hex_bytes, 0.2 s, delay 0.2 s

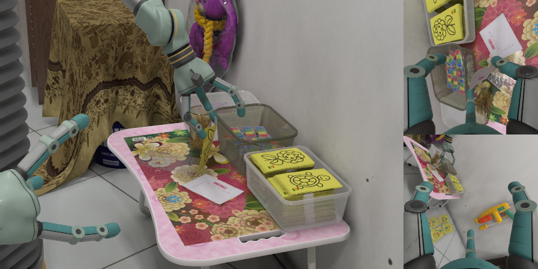R -152 427 757, 59 7 80, 76 -39 -52, 142, tips 0 -82 147, 71 41 147, -71 41 147. L 54 612 1367, 51 84 -17, -68 27 -68, 91, tips 0 51 146, 51 -29 146, -45 -26 146. Camera 1001, 1 43 90, 100 -3 0

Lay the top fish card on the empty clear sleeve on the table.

80080080080080080000080080080080080080080080080073F88178E8008008005C8800800800800800800800800800
